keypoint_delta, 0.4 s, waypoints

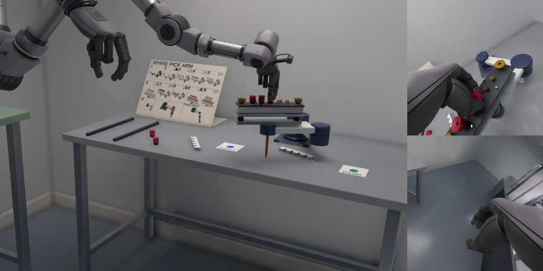R -198 156 985, 1 100 0, 89 -1 -46, 32, tips 15 23 124, 23 71 125, 5 71 125, -11 40 66, -27 37 59. L 254 324 1631, 1 100 0, -30 0 -96, 16, tips 14 -29 124, 22 -60 125, 5 -60 124, -12 -43 55, -28 -40 51. Base. Camera 564, 1 28 96, 100 -3 0

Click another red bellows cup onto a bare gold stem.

R499500500496499502504499498t500499500i500499500m500500500r500501499l500500500 L496496501504500515495500486t503471489i499513495m500512495r500500500l500500500
